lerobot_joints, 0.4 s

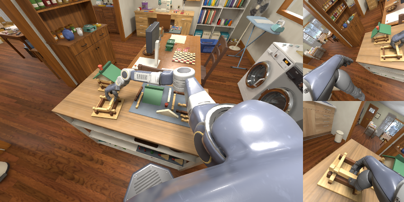R joints 21 78 -96 55 114 -42 -29, 620 -8 105, -9 20 -98, 62 77 10, 11, tips 15 33 124, 23 60 125, 7 60 125, -10 43 56, -22 41 51. L joints 61 94 -41 97 78 -107 30, 465 306 427, 0 0 -100, -100 0 0, 96, tips 15 12 123, 21 -106 124, 4 -106 125, -13 -107 122, -28 -104 102. Torso joints 631. Base. Head -28 51. Camera 101 -35 646, 55 -30 -78, -47 -88 0
{"right_j1.pos": 20.8, "right_j2.pos": 78.1, "right_j3.pos": -95.7, "right_j4.pos": 54.6, "right_j5.pos": 113.6, "right_j6.pos": -42.4, "right_j7.pos": -28.7, "right_grip.pos": 12, "right_thumb_x.pos": 14.8, "right_thumb_y.pos": 33.4, "right_thumb_z.pos": 124.2, "right_index_x.pos": 23.2, "right_index_y.pos": 59.6, "right_index_z.pos": 125.1, "right_middle_x.pos": 6.5, "right_middle_y.pos": 59.8, "right_middle_z.pos": 125.4, "right_ring_x.pos": -9.8, "right_ring_y.pos": 42.8, "right_ring_z.pos": 55.5, "right_little_x.pos": -21.7, "right_little_y.pos": 41.3, "right_little_z.pos": 50.8, "left_j1.pos": 61.1, "left_j2.pos": 94.2, "left_j3.pos": -41.2, "left_j4.pos": 97.3, "left_j5.pos": 78.3, "left_j6.pos": -107.2, "left_j7.pos": 29.9, "left_grip.pos": 100, "left_thumb_x.pos": 15.1, "left_thumb_y.pos": 12.0, "left_thumb_z.pos": 123.1, "left_index_x.pos": 21.1, "left_index_y.pos": -105.7, "left_index_z.pos": 124.2, "left_middle_x.pos": 4.0, "left_middle_y.pos": -106.2, "left_middle_z.pos": 125.3, "left_ring_x.pos": -12.5, "left_ring_y.pos": -106.9, "left_ring_z.pos": 121.6, "left_little_x.pos": -28.1, "left_little_y.pos": -104.4, "left_little_z.pos": 102.2, "t1.pos": 631.1, "forward.pos": 0.0, "left.pos": 0.0, "turn_left.pos": 0.0, "pan.pos": -28.2, "tilt.pos": 51.3}

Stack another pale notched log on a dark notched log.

{"right_j1.pos": 20.3, "right_j2.pos": 75.9, "right_j3.pos": -95.5, "right_j4.pos": 53.4, "right_j5.pos": 112.9, "right_j6.pos": -41.5, "right_j7.pos": -30.2, "right_grip.pos": 0, "right_thumb_x.pos": 17.1, "right_thumb_y.pos": 48.4, "right_thumb_z.pos": 119.2, "right_index_x.pos": 22.7, "right_index_y.pos": 52.3, "right_index_z.pos": 122.8, "right_middle_x.pos": 5.7, "right_middle_y.pos": 53.4, "right_middle_z.pos": 123.0, "right_ring_x.pos": -10.0, "right_ring_y.pos": 42.7, "right_ring_z.pos": 55.6, "right_little_x.pos": -21.1, "right_little_y.pos": 40.8, "right_little_z.pos": 51.2, "left_j1.pos": 61.1, "left_j2.pos": 94.2, "left_j3.pos": -41.2, "left_j4.pos": 97.3, "left_j5.pos": 78.3, "left_j6.pos": -107.2, "left_j7.pos": 29.9, "left_grip.pos": 100, "left_thumb_x.pos": 15.1, "left_thumb_y.pos": 12.0, "left_thumb_z.pos": 123.1, "left_index_x.pos": 21.1, "left_index_y.pos": -105.7, "left_index_z.pos": 124.2, "left_middle_x.pos": 4.0, "left_middle_y.pos": -106.2, "left_middle_z.pos": 125.3, "left_ring_x.pos": -12.5, "left_ring_y.pos": -106.9, "left_ring_z.pos": 121.6, "left_little_x.pos": -28.1, "left_little_y.pos": -104.4, "left_little_z.pos": 102.2, "t1.pos": 631.1, "forward.pos": -0.1, "left.pos": 0.1, "turn_left.pos": 0.0, "pan.pos": -28.1, "tilt.pos": 51.2}
